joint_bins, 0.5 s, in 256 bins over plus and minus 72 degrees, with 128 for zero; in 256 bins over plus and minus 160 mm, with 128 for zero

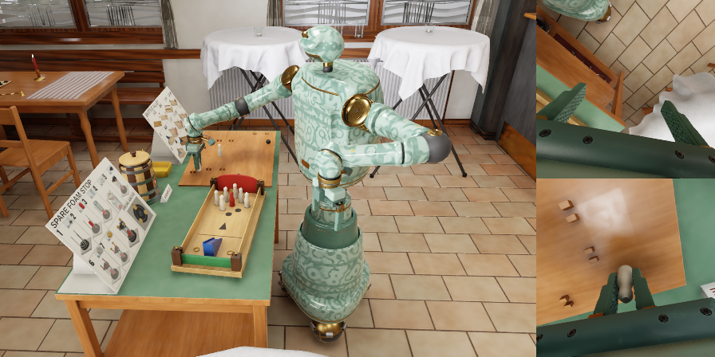R joints 49 45 -43 85 95 -115 99, 511 -354 58, 1 0 -100, 59 81 1, 21. L joints 36 94 -34 125 122 -101 65, 337 422 199, 0 0 -100, 0 100 0, 110. Torso joints 340. Base. Camera 957 1257 942, -39 -77 -51, -89 46 -2

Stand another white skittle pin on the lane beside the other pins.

145 118 116 141 147 106 166 0 128 128 128 128 128 128 128 255 129 128 128 128
